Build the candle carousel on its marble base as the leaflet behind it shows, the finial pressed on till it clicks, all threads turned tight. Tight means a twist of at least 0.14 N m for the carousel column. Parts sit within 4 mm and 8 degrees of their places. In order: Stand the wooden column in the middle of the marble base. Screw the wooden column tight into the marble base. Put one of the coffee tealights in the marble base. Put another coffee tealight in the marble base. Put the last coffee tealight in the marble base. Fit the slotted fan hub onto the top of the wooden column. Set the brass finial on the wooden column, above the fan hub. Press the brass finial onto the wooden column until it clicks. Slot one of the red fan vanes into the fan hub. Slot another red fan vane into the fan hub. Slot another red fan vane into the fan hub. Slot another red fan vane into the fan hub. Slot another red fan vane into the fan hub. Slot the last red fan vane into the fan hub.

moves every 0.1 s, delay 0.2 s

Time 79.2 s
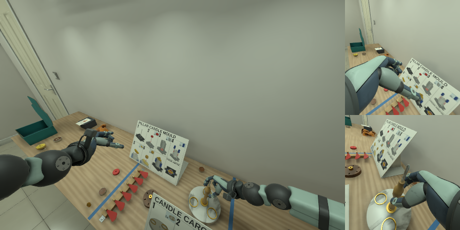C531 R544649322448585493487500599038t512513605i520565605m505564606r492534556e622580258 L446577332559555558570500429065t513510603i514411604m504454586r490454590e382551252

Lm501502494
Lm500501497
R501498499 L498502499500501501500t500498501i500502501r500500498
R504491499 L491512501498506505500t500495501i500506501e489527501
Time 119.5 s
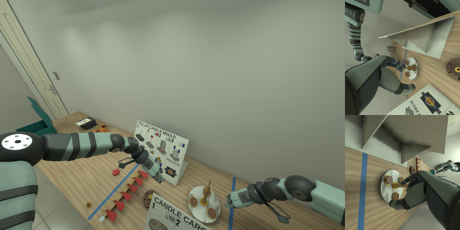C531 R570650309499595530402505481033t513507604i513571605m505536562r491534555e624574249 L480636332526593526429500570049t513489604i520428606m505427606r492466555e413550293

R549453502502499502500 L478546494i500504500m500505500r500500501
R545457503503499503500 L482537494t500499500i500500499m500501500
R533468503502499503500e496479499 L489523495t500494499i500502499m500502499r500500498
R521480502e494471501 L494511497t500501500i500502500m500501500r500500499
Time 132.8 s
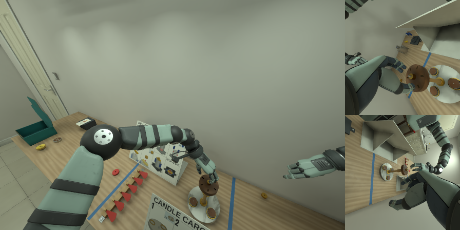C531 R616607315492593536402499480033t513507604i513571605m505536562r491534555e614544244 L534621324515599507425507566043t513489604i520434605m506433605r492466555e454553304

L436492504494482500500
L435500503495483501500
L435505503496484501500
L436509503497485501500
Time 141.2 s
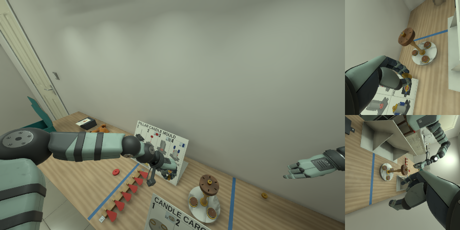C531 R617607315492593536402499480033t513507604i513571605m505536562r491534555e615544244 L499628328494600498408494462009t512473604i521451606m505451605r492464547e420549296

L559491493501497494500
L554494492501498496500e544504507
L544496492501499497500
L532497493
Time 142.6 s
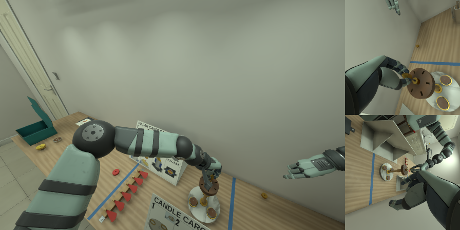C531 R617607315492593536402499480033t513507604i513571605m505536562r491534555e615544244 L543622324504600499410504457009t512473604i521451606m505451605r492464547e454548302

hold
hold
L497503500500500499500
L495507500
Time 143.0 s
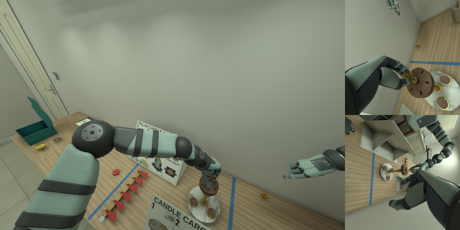C531 R617607315492593536402499480033t513507604i513571605m505536562r491534555e615544244 L542622324504600499410504457009t513473605i521451606m505452605r492464547e454548302

L495506500
L497503499
hold
hold
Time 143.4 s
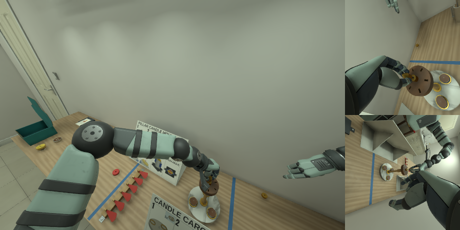C531 R617607315492593536402499480033t513507604i513571605m505536562r491534555e615544244 L541624324505600499410504457009t513473605i521451606m505452605r492464547e452549302

hold
Lt501485495
L499500499
hold
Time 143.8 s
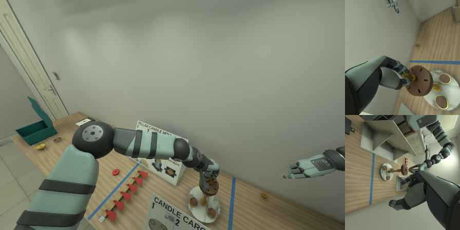C531 R617607315492593536402499480033t513507604i513571605m505536562r491534555e615544244 L541624324505600499410504457009t513473605i521451606m505452605r492464547e452549302

hold
L500499499499499500500
L501500499499500501500
L501501499499500501500
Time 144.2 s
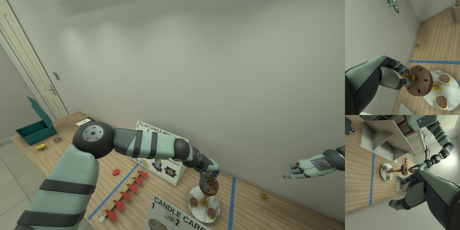C531 R617607315492593536402499480033t513507604i513571605m505536562r491534555e615544244 L541624324505600499410504457009t513473605i521452606m505452605r492464547e453550302

L500503500
L499504499
L498504499
L498504499
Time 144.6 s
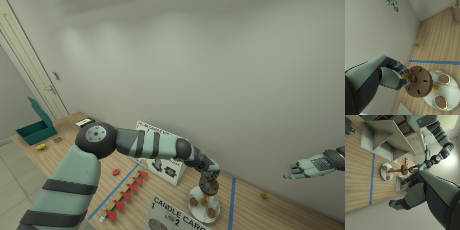C531 R617607315492593536402499480033t513507604i513571605m505536562r491534555e615544244 L542626324504600498410503457009t513473605i521452606m505452605r492464547e454550303

L499504499
L499502499
hold
hold
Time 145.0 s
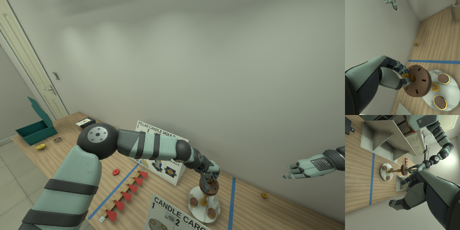C531 R617607315492593536402499480033t513507604i513571605m505536562r491534555e615544244 L542627324504600498410503457009t513473605i521452606m505452605r492464547e454551303

Lt501492498i499504498m500503499
Lt499500500i500501500m500501500
Lt500501500i500499500m500499500
hold
Lt500500499i500499500m500499500
Lt500501500i500499500m500498500
Lt500505500i500494500m500494500
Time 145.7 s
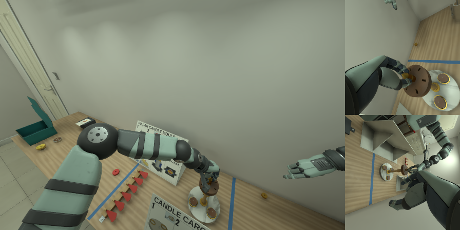C531 R617607315492593536402499480033t513507604i513571605m505536562r491534555e615544244 L542627324504600498410503457012t512475605i521450606m505450605r492464547e454551303

Lt500506500i499492500m500493500r500501504
Lt500504500i499494500r500502505
Lt501500500r500502506
Lt500498500r500501505
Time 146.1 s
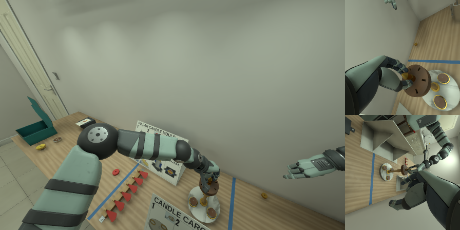C531 R617607315492593536402499480033t513507604i513571605m505536562r491534555e615544244 L542627324504600498410503457022t512480605i521444606m505445605r492465549e454551303

hold
L499498499501500501500t500499500r500500502
L498495498501500503500
L498493498501500503500
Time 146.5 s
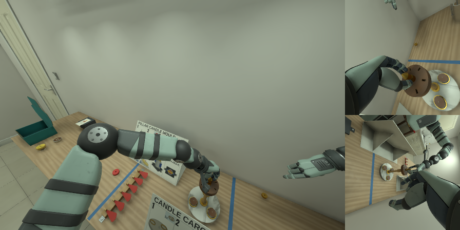C531 R617607315492593536402499480033t513507604i513571605m505536562r491534555e615544244 L542627324504600498410502457023t512479605i520443606m506443605r492466555e454551303

L498494498501500502500
L498497499501500501500
hold
hold
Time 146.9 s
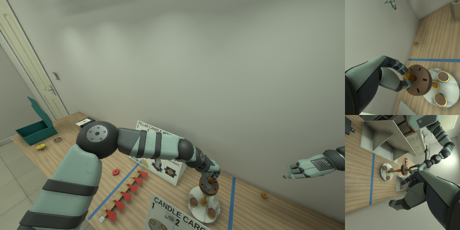C531 R617607315492593536402499480033t513507604i513571605m505536562r491534555e615544244 L541625324500600499410500457023t512478605i520443606m506443605r492466555e455549302

hold
hold
L498498498
L498497498501500500500
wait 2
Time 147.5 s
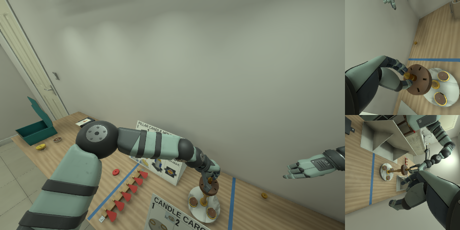C531 R617607315492593536402499480033t513507604i513571605m505536562r491534555e615544244 L541625324500600500410500457023t512478605i520443606m506443605r492466555e455548301

hold
Lt500496500i500505500m500504500
Lt500495500i500506500m500505500
Lt500495500i500507500m500505500
Lt500495500i500507500m500505500
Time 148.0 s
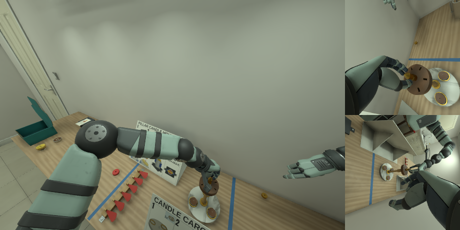C531 R617607315492593536402499480033t513507604i513571605m505536562r491534555e615544244 L541625324500600500410500457017t513476605i520446606m506446605r492466555e455548301

Lt500495500i500502499m500505500
Lt500495500m500505500
Lt500500499m500506500
Lt501492497i499507498m499504497
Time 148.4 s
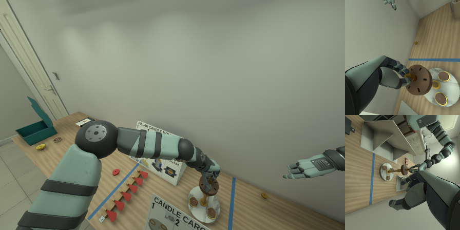C531 R617607315492593536402499480033t513507604i513571605m505536562r491534555e615544244 L541625324500600500410500457009t512472605i521449606m506450606r492466555e455548301

L498500499t501486495i498511498m499507496r500500498
Lt502480492i498512496m499509494
Lt502484494i498510497m500507496r500500497
L498501499t502483493i497511496m500509495
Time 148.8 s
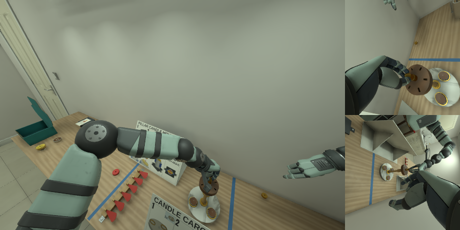C531 R617607315492593536402499480033t513507604i513571605m505536562r491534555e615544244 L541625324500600500410500457006t512470604i521451606m505452605r492466554e455548301

Lt503481492i497512495m500510494r500500498
Lt503479491i497514495m499512494r500500498
Lr500500498
Lr500500498
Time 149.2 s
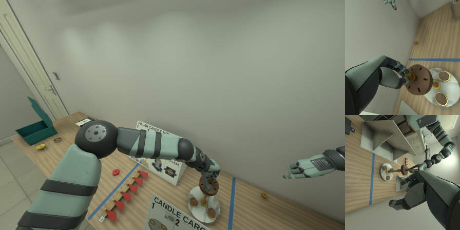C531 R617607315492593536402499480033t513507604i513571605m505536562r491534555e615544244 L541625324500600501410500457005t512469604i521451606m506451605r492466552e455548302

Lr500500498
hold
hold
L498502499t505480491i496513494r500499499
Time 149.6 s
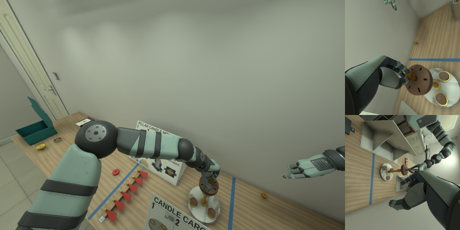C531 R617607315492593536402499480033t513507604i513571605m505536562r491534555e615544244 L541625324500600501410501457003t511469604i522452606m504452605r492466549e455548302

L498503499
L498504499
hold
L498504498i495514494r500499499
